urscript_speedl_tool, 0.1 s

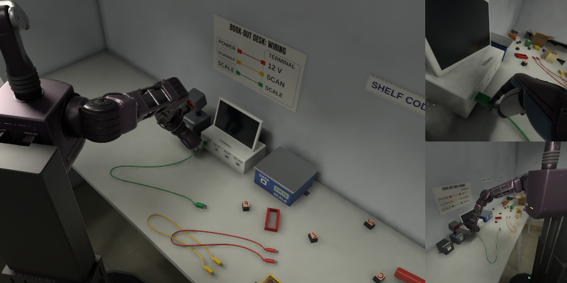R -38 1094 1161, 29 91 30, 71 1 -70, 0, tips 13 32 105, 14 47 106, 5 37 56, -8 35 50, -18 34 45. Base. Camera 1139, 1 68 74, 100 -1 0

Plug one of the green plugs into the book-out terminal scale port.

speedl(in_tool([0.000, 0.000, 0.000, 0.00, 0.00, 0.00]), a=5)
rq_move(255)
set_thumb([0.000, 0.000, 0.000])
set_index([-0.005, 0.014, 0.001])
set_middle([0.000, 0.003, 0.012])
set_ring([0.000, 0.000, 0.000])
set_little([-0.001, -0.007, 0.012])
set_base([0.000, 0.000, 0.00])
